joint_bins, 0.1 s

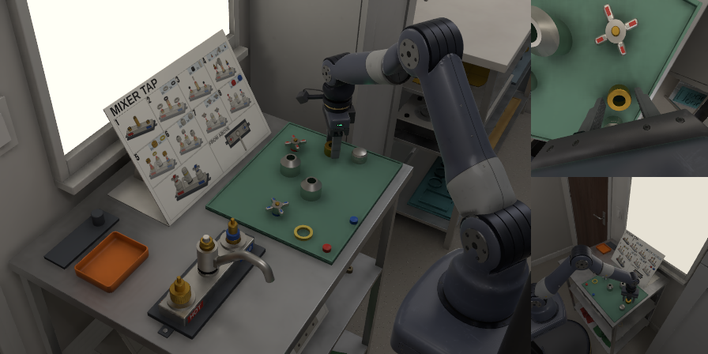R joints 22 52 69 0 59 -67, 562 -204 878, 0 0 -100, 71 -70 0, 55. Torso joints 496. Base. Camera -145 928 1917, 48 -59 -65, -77 -64 1

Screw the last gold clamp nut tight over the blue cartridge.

128 128 128 128 128 128 54 128 128 128 128
